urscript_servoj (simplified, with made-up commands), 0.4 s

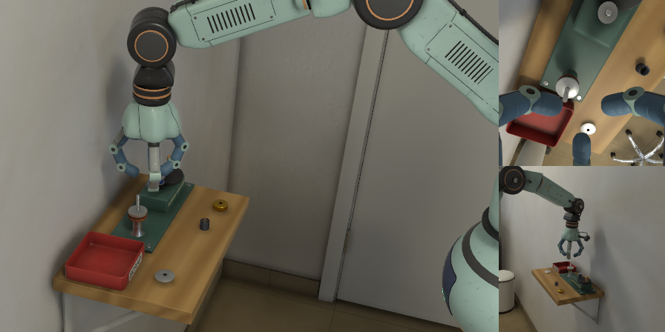R joints -20 40 65 -3 67 -160, 572 206 114, -1 0 -100, -100 -1 1, 40, tips 0 -28 133, 24 14 133, -24 14 132. Torso joints 262. Camera 141 1182 780, 22 -83 -51, -95 -31 9
servoj([-0.3422, 0.7018, 1.1354, -0.0527, 1.1706, -2.7923])
rq_move(184)
set_thumb([0.000, -0.028, 0.133])
set_index([0.024, 0.014, 0.133])
set_middle([-0.024, 0.014, 0.132])
set_torso([0.262])

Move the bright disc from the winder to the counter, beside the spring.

servoj([-0.3467, 0.8127, 1.0644, -0.0537, 1.1263, -2.7859])
